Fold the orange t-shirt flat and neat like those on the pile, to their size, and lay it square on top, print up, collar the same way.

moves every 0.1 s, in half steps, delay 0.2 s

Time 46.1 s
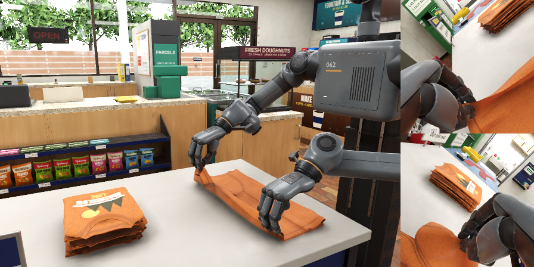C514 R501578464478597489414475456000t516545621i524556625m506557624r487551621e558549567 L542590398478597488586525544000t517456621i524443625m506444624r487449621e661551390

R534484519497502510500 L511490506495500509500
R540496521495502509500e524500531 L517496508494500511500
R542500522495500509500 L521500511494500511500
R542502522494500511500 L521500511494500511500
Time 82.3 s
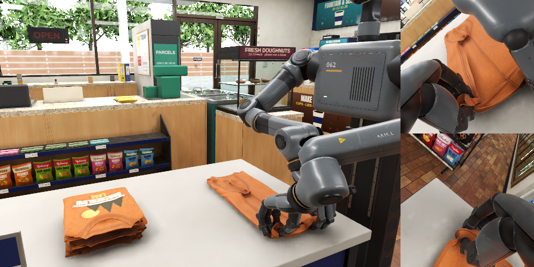C514 R576600416497600505545506411000t518545618i525561623m506563622r486564621e551546522 L549599400496600508545508411000t519454618i525439623m506437622r486436621e638517375

Rt501507498m500495499r500497500 Lt501492497m500505499r500502500
Rt501510496i499490496m500494498 Lt501489496i499511497m500506499r500502500
R498502502t501512495i499489496m500493498r500498500 Li499512496m500506498r500502500
Rt502515493i499486495m500492498r500498500 Lt502484493i499514495m500507498r500502500
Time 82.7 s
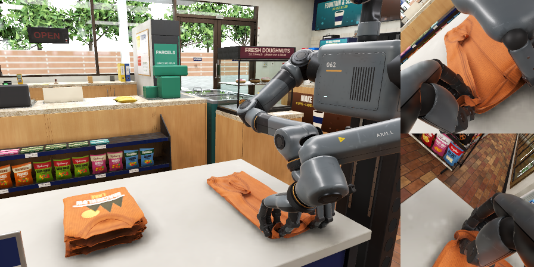C514 R576600416497600505546506411000t518545619i525560624m506562623r486559621e551546522 L549598400496600507545508411000t518455619i525440623m506438623r486440621e638517375

Rt502518491i499485494m500492497 Lt502482491i499516494m500508497r500502500
Rt503519491i499484494m500491497 Lt502481491i499517494
R498504502t503520490i499483493r500498499 Lt503480490i499518493m500509497
Rt503520490 L500506498498500498500r500501500
R500504500500500498500t503520490i499482493m500491496 Lt503479489i498519492m500509496r500502500e496492499
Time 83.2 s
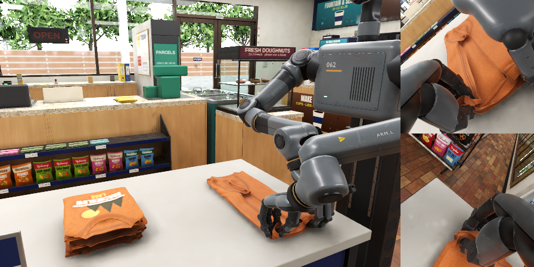C514 R576600416497600505546506411000t518545619i525560624m506560624r487557621e551546523 L549598400496600507545508411000t518454619i525440624m506440624r487443621e638517375

Rr500499500 Lm500509496
R498504500m500491496
Rt503521489m500490496r500499500
Ri498481492
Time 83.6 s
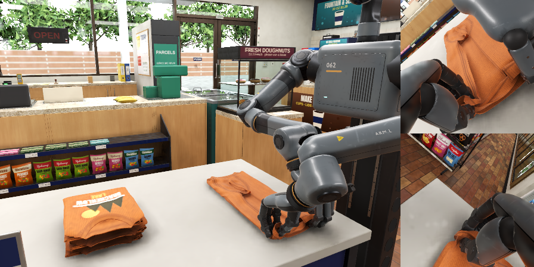C514 R576600417498600505546505411000t518546619i525560624m506560624r487556621e550547523 L548598400497600506545507411000t518454620i525440624m506440624r487445621e638516375

Rr500499500
Lm500509496
hold
Rr500499500
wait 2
R498496502 L500496500
R497486504498500500500 L500488500498500500500
R498480502 L498482502496500499500
R499478504498500498500 L497478504
